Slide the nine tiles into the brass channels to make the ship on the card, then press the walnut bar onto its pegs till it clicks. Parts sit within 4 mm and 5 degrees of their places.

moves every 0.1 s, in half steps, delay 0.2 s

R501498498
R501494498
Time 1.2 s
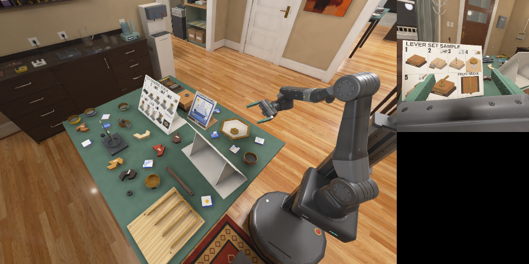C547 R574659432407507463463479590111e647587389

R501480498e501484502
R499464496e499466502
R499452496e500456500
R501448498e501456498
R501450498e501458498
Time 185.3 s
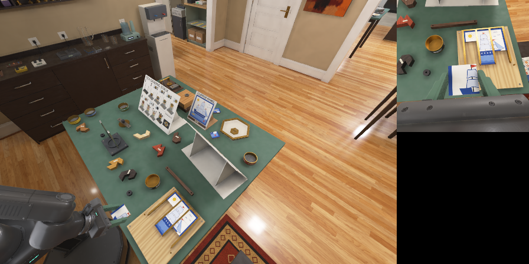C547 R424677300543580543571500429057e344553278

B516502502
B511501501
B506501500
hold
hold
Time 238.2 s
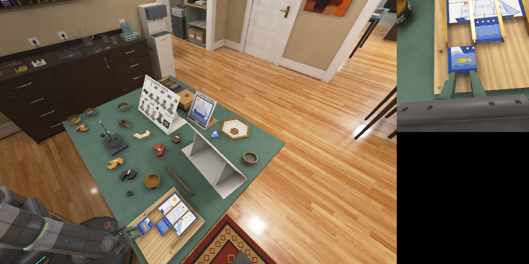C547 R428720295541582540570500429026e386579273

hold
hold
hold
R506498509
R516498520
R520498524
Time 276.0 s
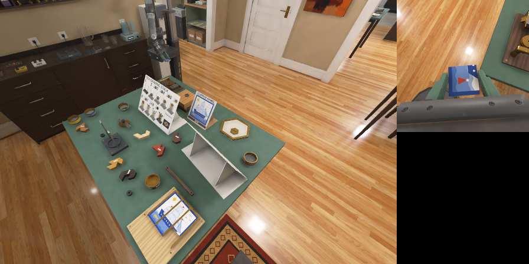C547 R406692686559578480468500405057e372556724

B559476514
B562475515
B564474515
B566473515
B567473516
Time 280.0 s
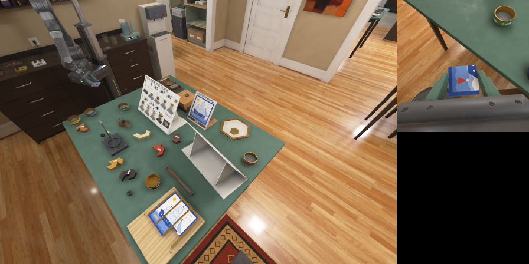C547 R268692571562578501502500400057e224556596

B535481518
B538480519
B542478521
B545476523
B549474525
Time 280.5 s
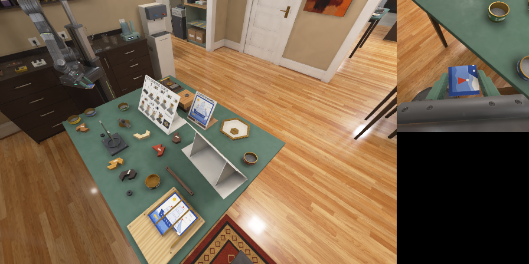C547 R258692560562578505508500400057e212556582

B552472526
B554471527
B556470528
B559468530
B561467531
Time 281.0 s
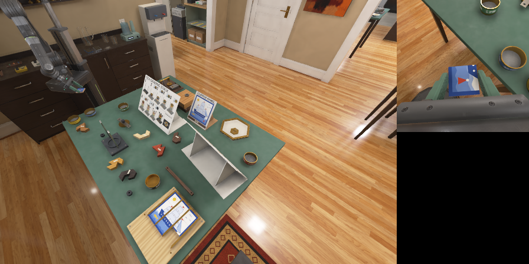C547 R245692544562578511518500402057e196556560

B563467532
B564467532
B565466533
B566465533
B567465533
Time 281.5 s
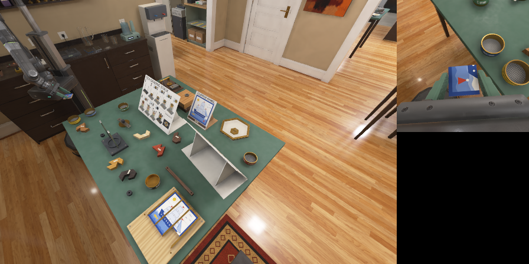C547 R231692521560578518529500404057e180556532

B566465533
B566465533
B565466533
B565466533
B563466532
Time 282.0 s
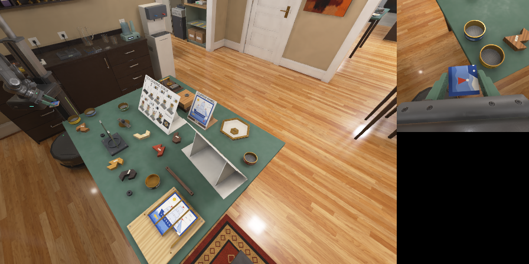C547 R217692494557578527542500409057e167556500

B562467531
B560469530
B558470529
B555470528
B553471527
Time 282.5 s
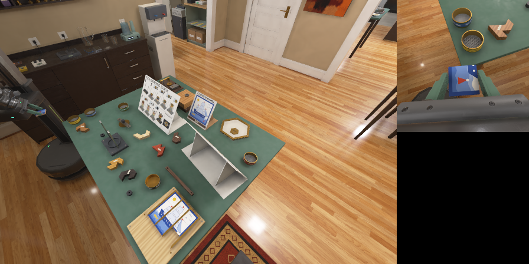C547 R210692471554578532552500414057e159556469

B550473525
B547475523
B543477522
B540479520
B536481518
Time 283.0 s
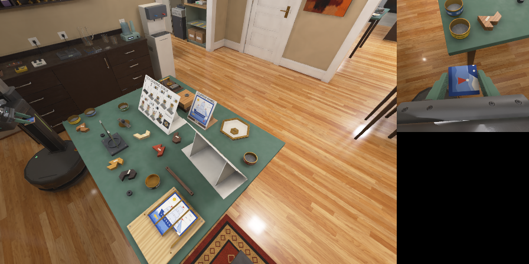C547 R205692450550578537560500420057e154556444

B532483516
B527484514
B523487512
B519489510
B515492508
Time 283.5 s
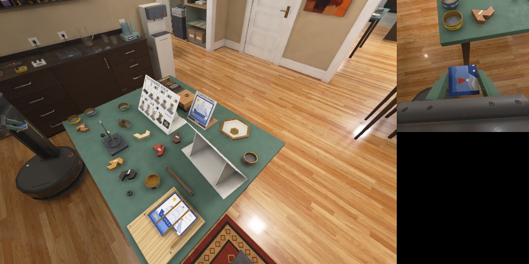C547 R203692437548578541565500424057e153556429

B511494506
B506497503
B503499501
B503501500
B507502501
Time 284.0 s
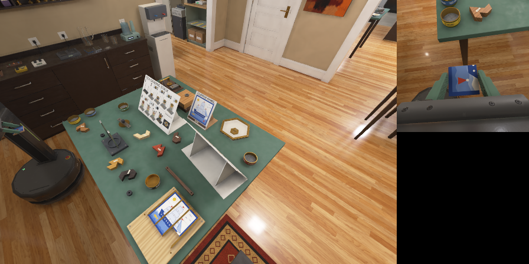C547 R203692432547578542566500425057e153556424

B511504502
B515505503
B520506503
B524508503
B528509504
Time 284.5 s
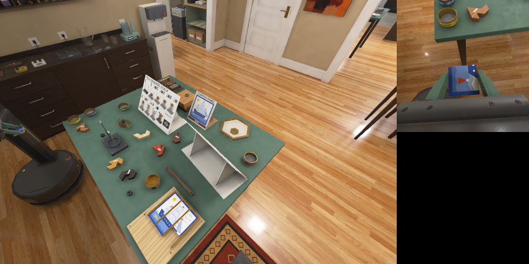C547 R206692429547578542567500426057e157556419

B531511505
B535512506
B539513506
B542514507
B545515507
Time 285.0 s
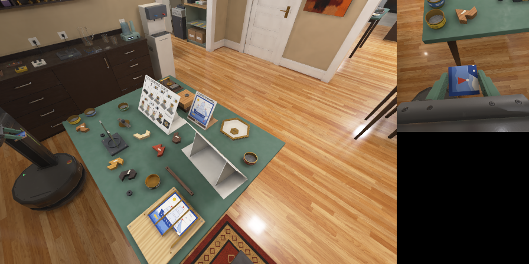C547 R220692415546578543568500427057e170556405

B549516508
B552517508
B554518509
B557519509
B560520509
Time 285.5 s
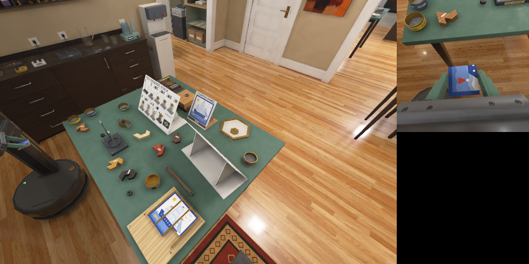C547 R237692399545578544570500429057e190556386

B562521509
B564522510
B566522511
B567523511
B568523511
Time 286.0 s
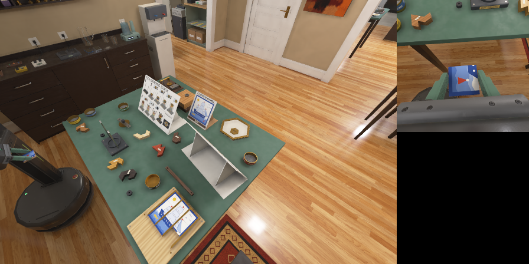C547 R262692377543578545573500431057e216556362

B570524511
B571524511
B571524511
B571524511
B572524511
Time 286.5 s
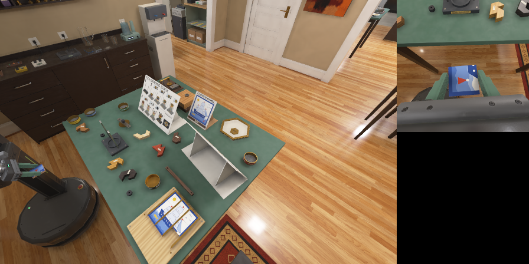C547 R292692354541578547576500435057e246556336

B572524511
B571524512
B571524512
B570524511
B569523510
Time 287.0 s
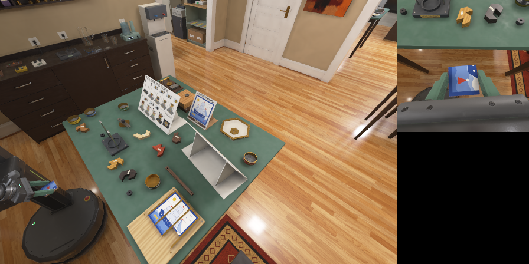C547 R323692331539578549578500438057e278556312

B567523510
B566522511
B564522511
B563521510
B560520509
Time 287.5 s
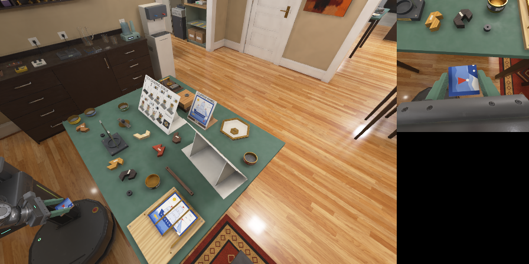C547 R353692310537578551581500441057e309556290

B558519509
B555519509
B552518508
B549516508
B546515507
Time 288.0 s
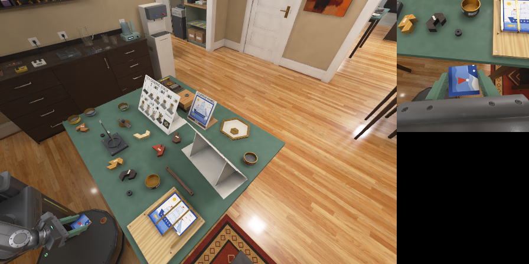C547 R380692294535578552583500444057e336556272

B543514507
B540513506
B536512506
B532511505
B528510504
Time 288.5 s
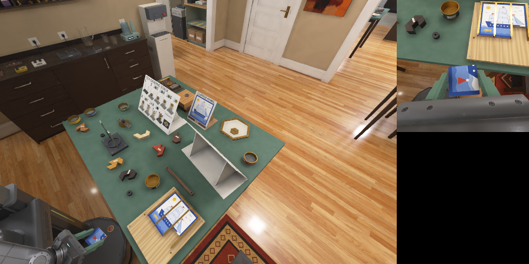C547 R402692281534578553584500446057e356556259

B524508504
B520507503
B517505503
B513504502
B508503501
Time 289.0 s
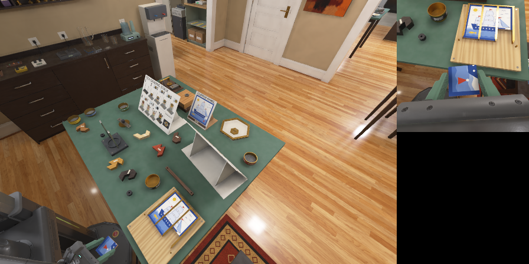C547 R412692275533578553585500447057e367556253

hold
hold
hold
hold
hold
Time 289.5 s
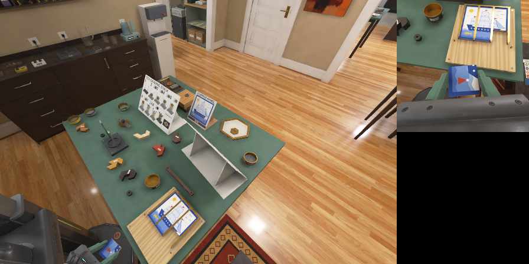C547 R414692274533578553585500448057e369556252

R518504500500484500500
R540508503500464500500
R558514503500452500500
R564516501500448500500
R568516501500446500500
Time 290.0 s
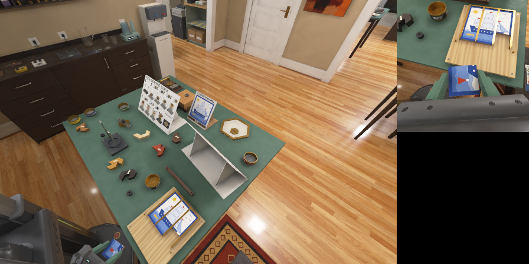C547 R420693275523578558593500463057e377560252

R568514499500444498500
R566514499500444498500
R564514499500444500500
R566514499500444500500
R566516497500444500500
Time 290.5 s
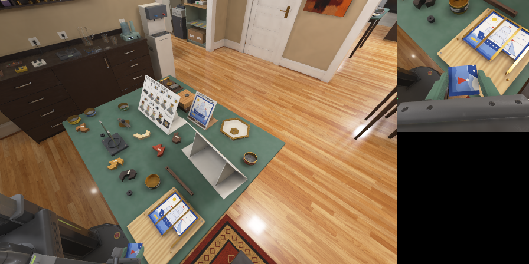C547 R439698274490578562599500515057e397575253

R564516495500444498500
R562514495502448498500
R550510497500458500500
R536508498500470500500
R518502500500484498500
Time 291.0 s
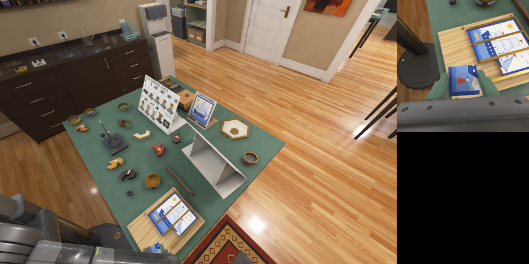C547 R457702273461578550579500562057e413594258

R504500500500494500500
hold
hold
hold
hold
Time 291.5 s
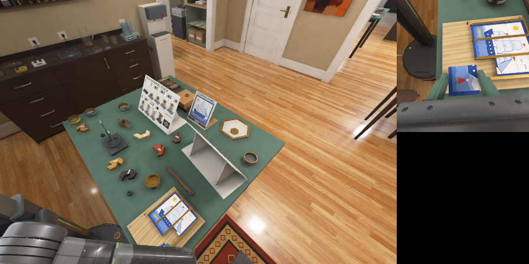C547 R461703273456578545572500570057e415598259

R496496500
hold
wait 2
R482528516
R468556530
R468562532
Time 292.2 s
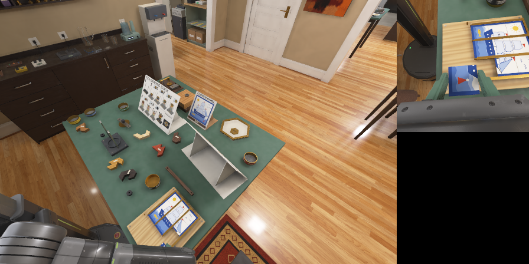C547 R460705274456578545572500570057e415598260

R476552524500500498500
R484546514
R490536508500500500510
R494518504500500500509
hold
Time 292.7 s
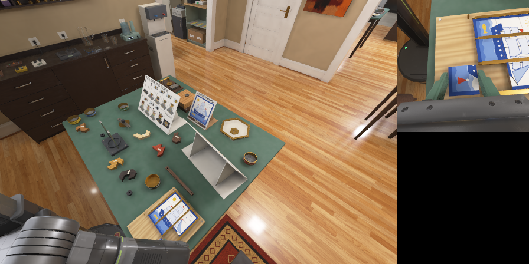C547 R454720279456578545572500570057e418604263

R496502500
R498500500
hold
R498494500
R498480500
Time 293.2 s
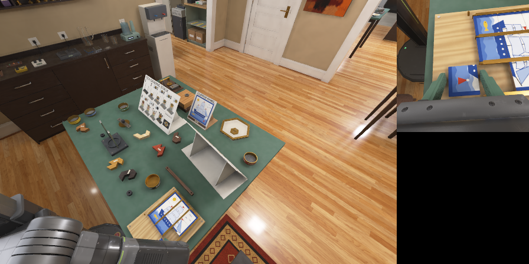C547 R454721280456578545572500570066e419604263

R496466498
R488468490
R478478482500500500460
R468488472500500500460
R465494464500500500460
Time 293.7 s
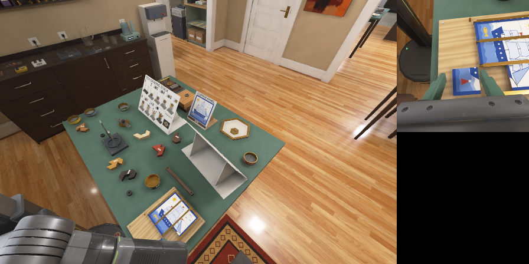C547 R452715278456578545572500570066e416599262

R464502466
R470508472500500500466
R482504484
hold
hold
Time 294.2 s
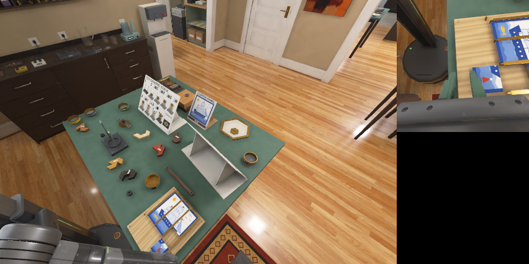C547 R444715270456577546572500570026e414596258

R498500500500500500492
R498500500
R498502500
R498514502
R498526500
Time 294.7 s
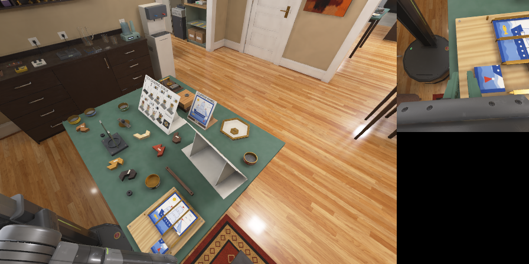C547 R444716270456577545572500570016e414596257

R498520500
hold
hold
hold
R508498510
R516498518
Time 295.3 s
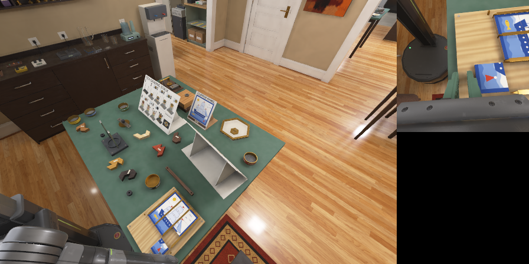C547 R444720270456577545572500570016e416599257

R520500524
R522500524
R524498526
R526498528
R528498532
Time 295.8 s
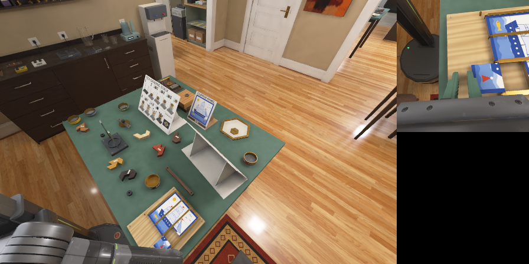C547 R450720275456577545572500570016e418602261

R528498530500500498500
R522498524
R514498516
R506498508500500500500
hold
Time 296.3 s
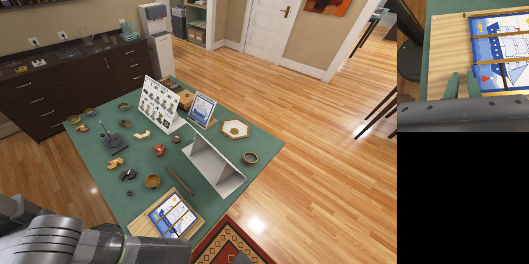C547 R457720282456578545572500570016e419605265

hold
R502498504
R504500508
R508500510
R498498500500500500500
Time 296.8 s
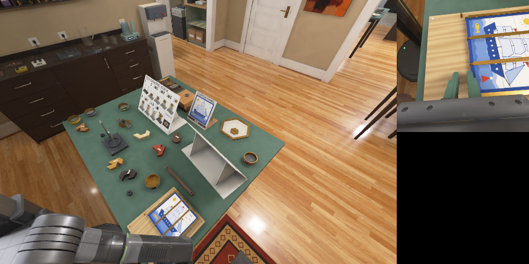C547 R458720283455578545571501570015e419606266

hold
hold
hold
hold
hold
R490474494502502496500
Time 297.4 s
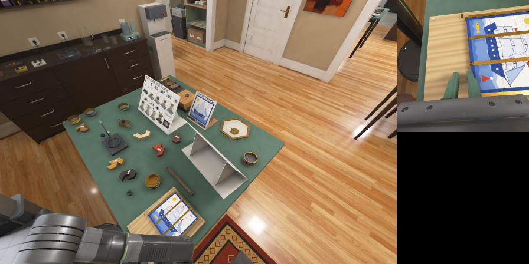C547 R457720283455578544571502570015e419606266

R482446488504500494500
R474426494502488496500
R474428510500474498529
R478448534500458500500
R483470552498446500500
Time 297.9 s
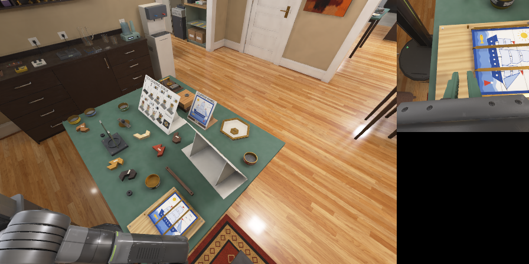C547 R453706282454578541565498576016e413595266

R487484560498440500500
R487486560498438500500
R487484560500440498500
R489484560500440498500
R491486558498440500500
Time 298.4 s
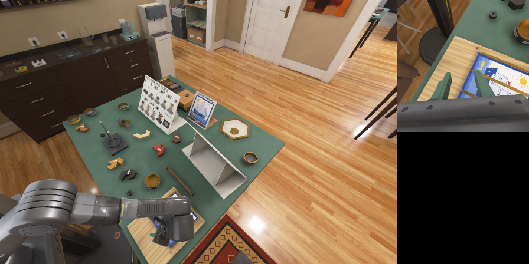C547 R450701298440579511516499599045e411598285

R493486558498442500500
R493486558500442498500
R493486558500440498500
R495486560500440500500
R497486560498440500500
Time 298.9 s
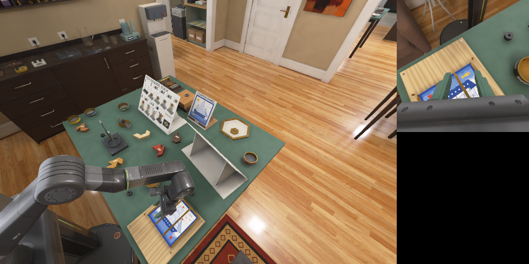C547 R449697314444580476461500592045e406602304

R499486560500442498500
R499486560500442498500
R499486560500440498500
R501486562500440498500
R501484562500440500500
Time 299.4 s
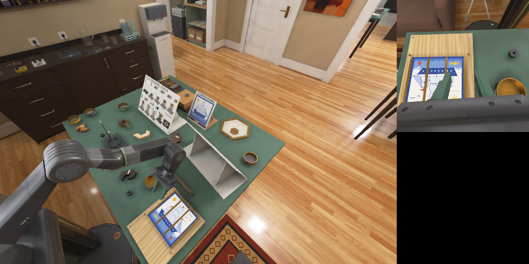C547 R450693331466580450418501557045e397605320

R501486562500442500500
R501486564500442498500
R503486564500440498500
R503486566500440498500
R503486566500440498500
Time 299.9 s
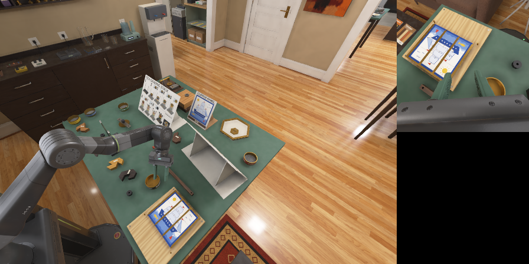C547 R451690349498580440400501504045e386605331

R503484568500440500500
R501484568500442500500
R501486568500442500500
R501486566500444500500
R501488554502454498500
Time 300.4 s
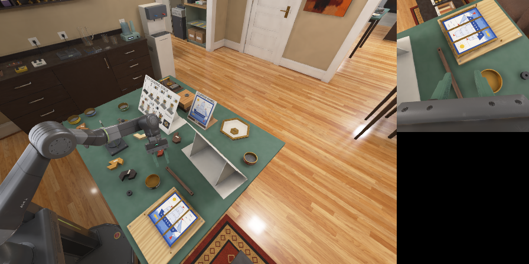C547 R452686370533579449416501446045e376603337

R501490540502466498500
R500494520502480500500
hold
R500500496500500500500
hold
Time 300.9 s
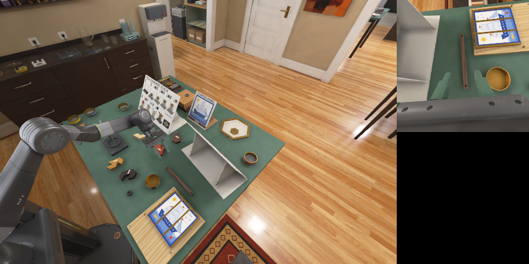C547 R452684378544580458430501429045e372600338

hold
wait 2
R502498496
R502498494
hold
R500498494
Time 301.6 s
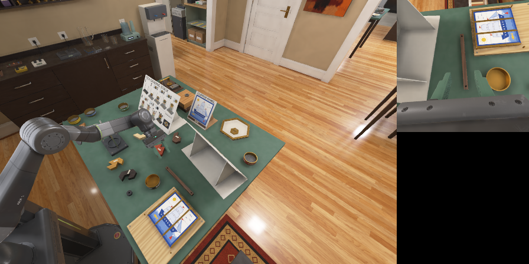C547 R452684377544579458429501429045e372600338

hold
hold
R516522482
R534546464
R545562455
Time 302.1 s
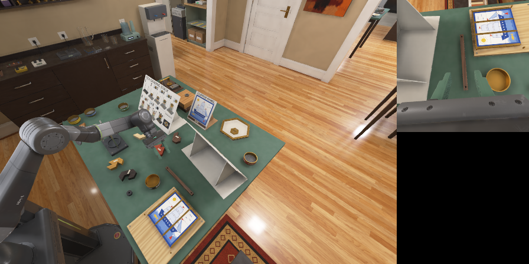C547 R453686376544579458429501429045e373601337

R545562455
R543564457
R545562457
R545564455
R541564457
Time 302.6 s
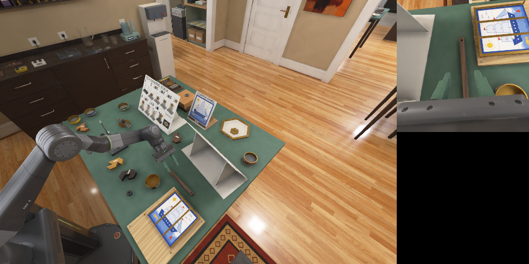C547 R467705363544579457429501429045e383609335

R532558464
R524550476
R514544484
R508538490
R504522494
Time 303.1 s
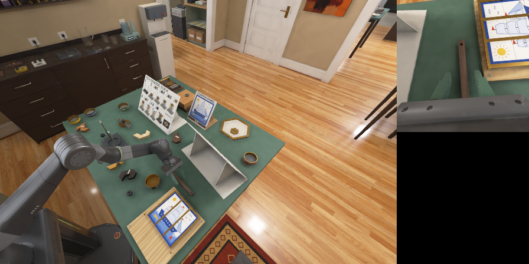C547 R473719356544579458429501429045e390618334

hold
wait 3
R498498498500500500464
hold
hold
hold
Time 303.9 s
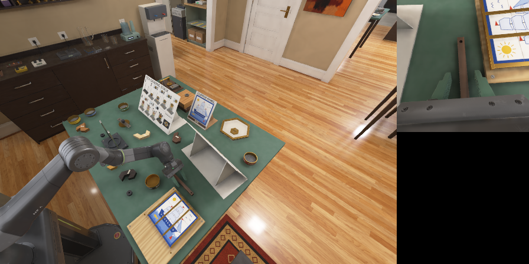C547 R474722356544579458429501429045e391620334

hold
hold
R500494498
R500462496
R498430490
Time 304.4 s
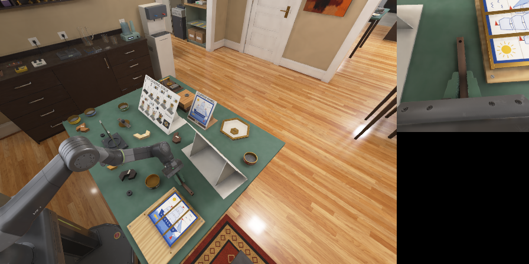C547 R474722356544579458429501429015e391620334

R491420464
R481432434
R473452404
R468470386
R466484378498502502500
